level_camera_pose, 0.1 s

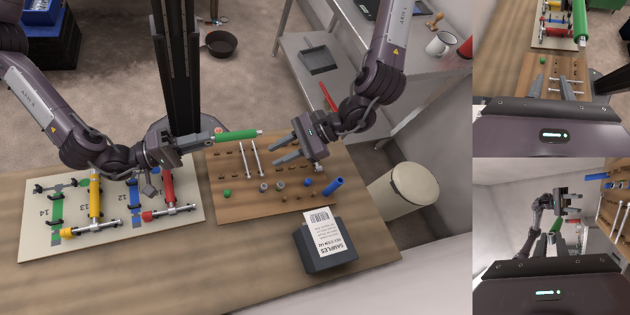R -12 511 323, 95 -21 23, 20 98 5, 17. L 164 569 326, -72 67 -17, -23 -1 97, 33. Base. Camera 1522, 10 87 48, 99 -11 0
R497628331595479523520598505017 L541642331428567483477499597033 B500500500

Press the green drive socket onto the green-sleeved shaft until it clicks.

R497628331595479523521598506000 L545648328452587489476499597033
